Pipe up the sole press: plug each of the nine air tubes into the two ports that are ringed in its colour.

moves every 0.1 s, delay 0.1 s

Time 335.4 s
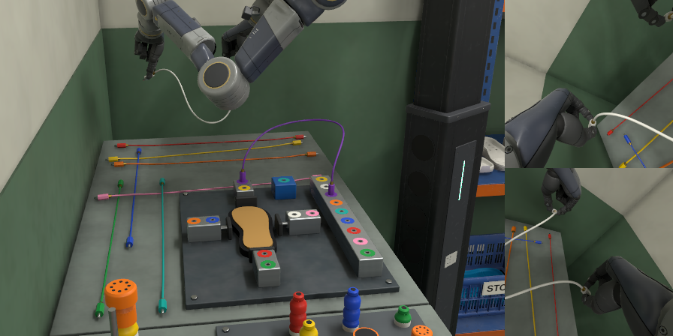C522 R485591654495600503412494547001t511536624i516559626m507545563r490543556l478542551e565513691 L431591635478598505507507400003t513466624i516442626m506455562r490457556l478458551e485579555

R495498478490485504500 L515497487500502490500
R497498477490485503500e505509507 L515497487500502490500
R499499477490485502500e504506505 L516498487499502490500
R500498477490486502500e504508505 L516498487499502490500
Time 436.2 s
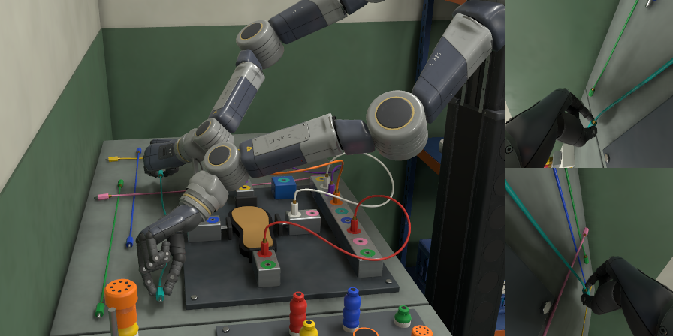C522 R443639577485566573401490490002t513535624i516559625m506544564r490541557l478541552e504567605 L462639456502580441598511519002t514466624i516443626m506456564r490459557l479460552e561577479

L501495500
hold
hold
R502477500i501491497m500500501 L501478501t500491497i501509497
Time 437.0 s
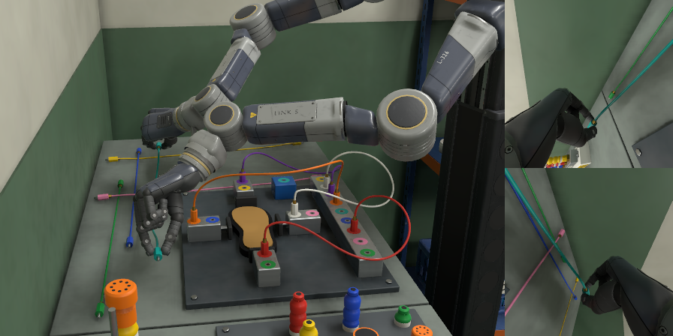C522 R443619577485567573401490489002t513535624i516559626m506545563r490543557l478541552e500558611 L462619457502580441598511519003t513466624i516443626m506455564r490458557l478459552e563575473

R506452496493501499500t502516494i503485494 L509453511507493501500t503483494i503515494
R507461496490501499500t502517494i503483494e497483514 L511461514510490502500t503481493i503517493
R508471496488501498500t503519493i503481492 L512472515512489502500t504479493i503519492
R508479495487501498500t503516495i502484494r500500499 L512480515513488503500t504480493
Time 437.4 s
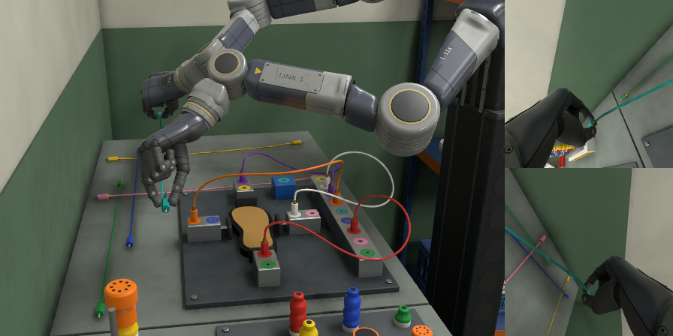C522 R446599574487577563401491492001t512536624i516559625m506545563r490543556l478542551e498548620 L466600463507588453594510533001t512465624i519444626m506455563r490457556l478458551e561571470

R508484495487501498500t503510497i502490496 L512485515513487504500t505483495i500516494
R508488495487500498500t503508498i502492498 L513488514512487504500t507492498i492509496
R508490495486500499500 L514490514512488505500t508496499i492505497
R509492495486501499500i500491497 L514492514512488506500t508494499i497509497
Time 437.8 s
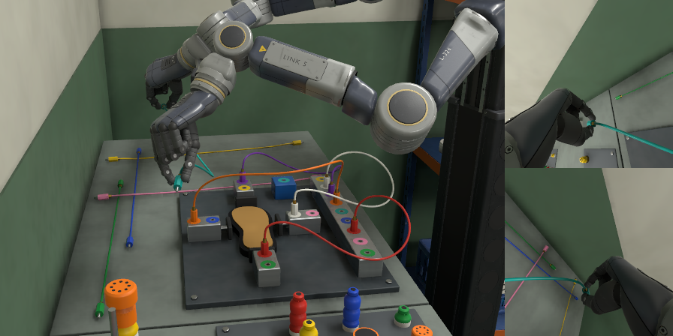C522 R449595572490587548401492493002t513536624i517559626m506545563r490543556l478542551e499548625 L471595470507595470586509550000t509464623i518443626m506455563r490457556l478458551e561572472

R509492495487501499500e505503511 L514493514512487506500t504491498
R509493495487501498500e505503510 L513494515511487507500t500490497
R508494495486501498500e507507512 L514495515511488508500
R508496495486500499500 L514496514511488508500
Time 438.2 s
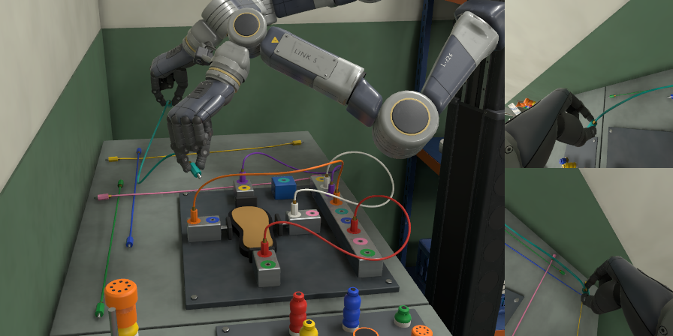C522 R453592569493595530400494496002t513535624i516559625m506545563r490543556l478542551e502550631 L476592477501599488574508567002t512466624i516443626m506455563r490457556l478458551e562575474

R508496495487500499500 L515496514510488508500e507509504
R509496495487501499500 L515496515509488509500
R509497495486501499500 L515497515509487510500
R509497495486500499500t501509497 L515498516509487510500
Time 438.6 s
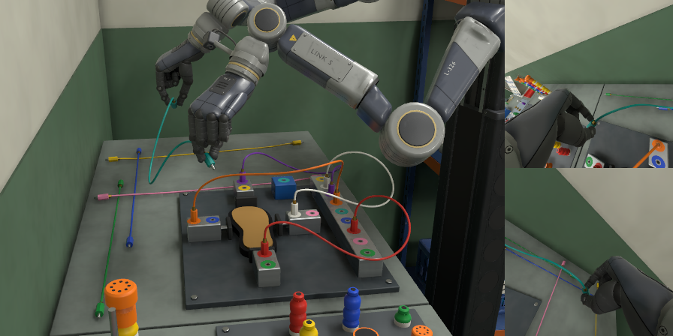C522 R456591566495599509400495498002t513535624i516559625m506545563r490543556l478542551e506554636 L481591484488599502559506580002t510465624i516443626m506455563r490457556l478458551e566580477

R509498495487500499500 L515498516508488510500
R509498495487501499500 L515499516507488511500
R509499495486501499500e513513509 L515500516507488512500
R509499495486500500500 L515500516507488512500
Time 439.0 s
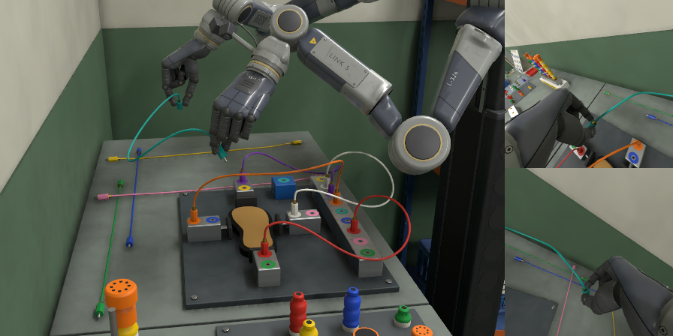C522 R460590563497599486400497500002t513535624i516559625m506545563r490543556l478542551e513562642 L487590493467594510540504592002t510465624i516443626m506455563r490457556l478458551e572589483

R509500495487500500500 L515500516506488512500
R508500495487501499500 L515500516505488512500
R508500495487501499500 L515501516505488512500
R509501495486500500500 L514501517504488512500
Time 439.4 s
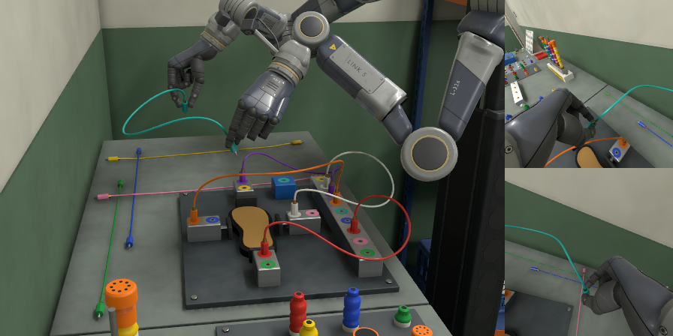C522 R462590561498595469400498501002t513535624i516559625m506545563r490543556l478542551e519568645 L492590499451587510524503597002t510465624i516443626m506455563r490457556l478458551e577593488

R509502495486500500500 L514501517503488513500
R509502495487500499500e521516503 L515502517502487513500
R509502494487500499500e521515502 L515503517502487513500
R509503494486501500500e525518500 L514504517502488514500
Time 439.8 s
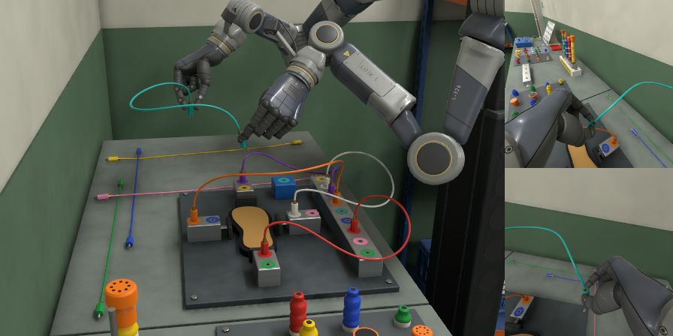C522 R466591558499587450400500502002t513535624i516559625m506545563r490543556l478542551e528576646 L497590507434575502505502600002t510465624i516443626m506455563r490457556l478458551e583597494

R509506494487501500500t500509497 L514505518501489514500
R509514494489501500500 L515511518500490511500
R509520494491500500500 L514517517500492508500
R506514496495500500500 L509512511500496505500
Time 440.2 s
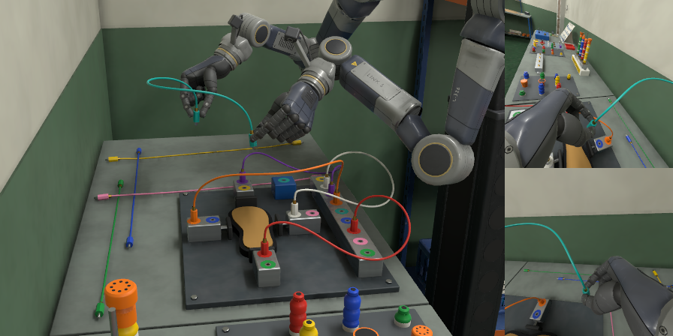C522 R469595555499576435400501503002t512535624i516559625m506545563r490543556l478542551e540585646 L502594514422562491488500599002t510465624i516443626m506455563r490457556l478458551e587600498

R503505498 L504504503
Le497499497
hold
hold
